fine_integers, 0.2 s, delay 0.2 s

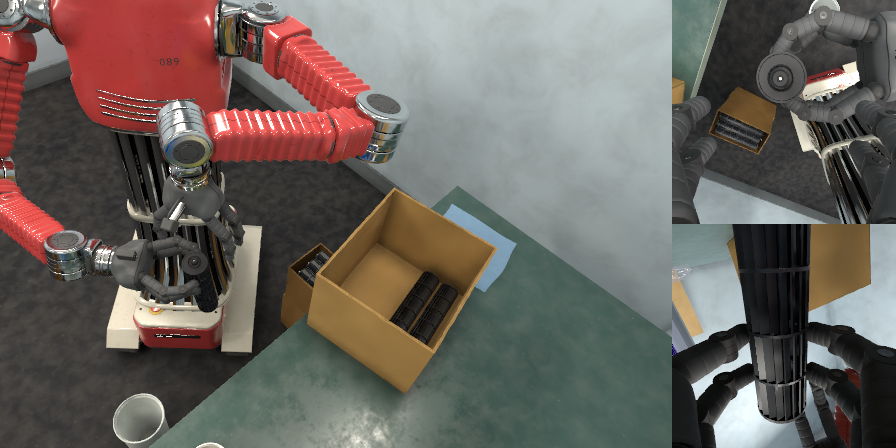R 477 149 150, 9 100 0, -97 8 21, 37, tips 18 -31 146, 18 23 146, -18 23 146, -18 -30 146. L 458 160 237, 1 1 -100, -31 -95 -1, 111, tips 18 62 147, 18 -65 147, -18 -65 147, -18 65 147. Camera 991 291 959, -62 12 -77, 3 99 14
47731,14902,14968,-10324,13978,13017,3730,1844,-3059,14608,1842,2271,14603,-1842,2321,14556,-1842,-3016,14593,45805,15977,23695,-30882,4954,-87,11117,1846,6250,14657,1842,-6468,14672,-1842,-6540,14669,-1842,6473,14674

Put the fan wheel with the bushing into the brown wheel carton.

47770,14901,15086,-6660,17540,16847,2246,1842,165,13347,1942,-1730,12500,-1742,-1775,12355,-1742,1187,12693,42930,16027,23732,-31201,3044,-13,8643,1846,5290,14658,1842,-4767,14668,-1842,-4822,14667,-1842,4761,14671
